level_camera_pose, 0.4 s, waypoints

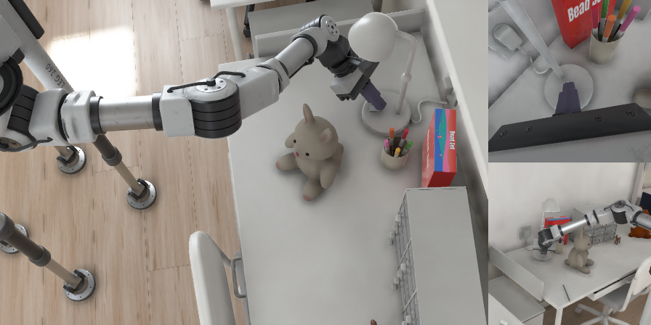R 172 1263 707, 58 71 -39, -55 0 -83, 0. Camera 1311, -10 91 41, 99 11 0
R543816427558571461445500417000

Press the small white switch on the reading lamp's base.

R543819427
